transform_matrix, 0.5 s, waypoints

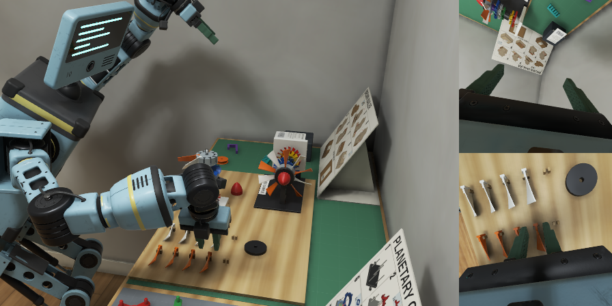R 556 -490 860, 11 33 -94, 95 -31 0, 27. L 603 48 1267, 71 0 -71, 0 100 0, 110. Base. Camera 493 -1432 1503, 11 91 -39, 99 -11 2
right matrix: 0.286 0.952 0.108 0.556 0.893 -0.306 0.330 -0.490 0.347 0.002 -0.938 0.860; gripper: 0.027
left matrix: -0.707 -0.002 0.707 0.603 -0.001 1.000 0.001 0.048 -0.707 0.000 -0.707 1.267; gripper: 0.110
base: 0.000 0.000 0.000

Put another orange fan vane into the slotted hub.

right matrix: 0.286 0.952 0.108 0.559 0.893 -0.306 0.330 -0.479 0.347 0.003 -0.938 0.838; gripper: 0.019
